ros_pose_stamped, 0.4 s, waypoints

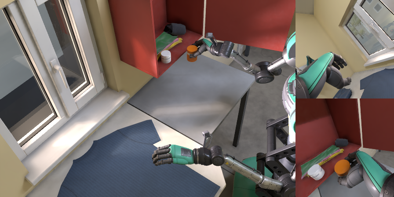R 548 -243 1136, 78 7 -62, 9 -100 1, 47, tips 15 16 124, 21 77 126, 4 79 125, -13 75 121, -27 75 109. L 574 381 1099, 75 16 -64, -62 -13 -77, 40, tips 15 -20 124, 21 -74 125, 4 -74 125, -12 -74 121, -27 -77 109. Base. Camera 358 1006 2169, 24 -64 -73, -96 -25 -9
right_pose: {position: {x: 0.5484, y: -0.2434, z: 1.1365}, orientation: {x: -0.899, y: -0.045, z: -0.436, w: 0.015}}
right_gripper: {position: 0.0472}
right_thumb: {thumb_x: 0.0150, thumb_y: 0.0158, thumb_z: 0.1244}
right_index: {index_x: 0.0211, index_y: 0.0773, index_z: 0.1255}
right_middle: {middle_x: 0.0037, middle_y: 0.0785, middle_z: 0.1251}
right_ring: {ring_x: -0.0126, ring_y: 0.0746, ring_z: 0.1214}
right_little: {little_x: -0.0271, little_y: 0.0748, little_z: 0.1090}
left_pose: {position: {x: 0.5742, y: 0.3811, z: 1.0989}, orientation: {x: -0.703, y: 0.570, z: -0.269, w: 0.329}}
left_gripper: {position: 0.0396}
left_thumb: {thumb_x: 0.0147, thumb_y: -0.0196, thumb_z: 0.1242}
left_index: {index_x: 0.0211, index_y: -0.0741, index_z: 0.1254}
left_middle: {middle_x: 0.0039, middle_y: -0.0743, middle_z: 0.1253}
left_ring: {ring_x: -0.0124, ring_y: -0.0744, ring_z: 0.1213}
left_little: {little_x: -0.0270, little_y: -0.0767, little_z: 0.1094}
base: {forward: 0.0000, left: 0.0000, turn_left: 0.000}

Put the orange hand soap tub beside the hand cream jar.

right_pose: {position: {x: 0.5703, y: -0.2481, z: 1.1665}, orientation: {x: -0.898, y: -0.052, z: -0.436, w: 0.019}}
right_gripper: {position: 0.0322}
right_thumb: {thumb_x: 0.0165, thumb_y: 0.0391, thumb_z: 0.1195}
right_index: {index_x: 0.0204, index_y: 0.0652, index_z: 0.1236}
right_middle: {middle_x: 0.0040, middle_y: 0.0716, middle_z: 0.1235}
right_ring: {ring_x: -0.0125, ring_y: 0.0727, ring_z: 0.1215}
right_little: {little_x: -0.0271, little_y: 0.0747, little_z: 0.1089}
left_pose: {position: {x: 0.5745, y: 0.3813, z: 1.0991}, orientation: {x: -0.701, y: 0.574, z: -0.270, w: 0.326}}
left_gripper: {position: 0.0398}
left_thumb: {thumb_x: 0.0148, thumb_y: -0.0194, thumb_z: 0.1242}
left_middle: {middle_x: 0.0040, middle_y: -0.0749, middle_z: 0.1252}
left_little: {little_x: -0.0271, little_y: -0.0761, little_z: 0.1094}
